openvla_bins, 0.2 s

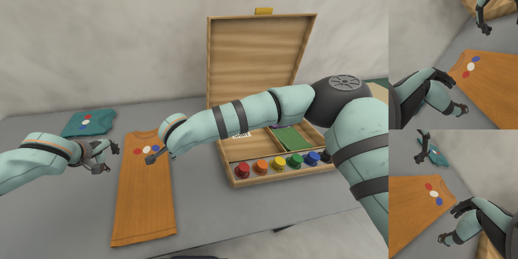R -82 71 498, 0 69 73, -41 -66 63, 51, tips 13 7 105, 18 71 106, 3 71 106. L -269 99 471, 0 69 73, -3 73 -69, 51, tips 13 -7 105, 17 -71 105, 4 -71 105. Base. Head 0 35. Camera 507, 0 -69 -72

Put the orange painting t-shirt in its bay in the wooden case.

126 132 130 128 128 128 161 128 128 128 128 128 128 128 128 128 129 131 131 128 128 128 161 128 128 128 128 128 128 128 128 128 128 128 128 128 128
